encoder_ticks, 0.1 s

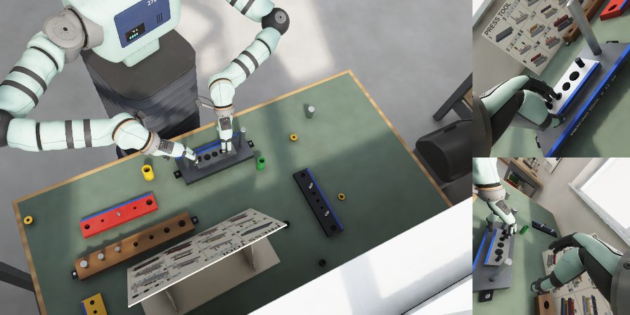R joints 69 81 -72 125 74 -42 49, 447 -178 198, 9 15 -99, 79 59 16, 69, tips 12 -2 104, 20 80 106, 6 81 105. L joints 63 36 -80 109 47 -74 90, 435 2 51, 4 -3 -100, -88 48 -5, 35, tips 13 -15 104, 20 -63 106, 6 -63 106. Torso joints 326. Base. Camera 896 -439 1229, -30 33 -89, 68 73 4
2828,2967,1229,3474,2896,1575,2607,69,12,-2,104,20,80,106,6,81,105,2760,2460,1143,3285,2585,1209,3072,35,13,-15,104,20,-63,106,6,-63,106,326,0,0,2048

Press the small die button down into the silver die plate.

2830,2972,1231,3481,2896,1573,2610,70,13,-2,104,20,81,106,6,81,105,2785,2470,1150,3308,2631,1182,3080,35,13,-15,105,21,-64,106,5,-63,106,325,0,0,2048
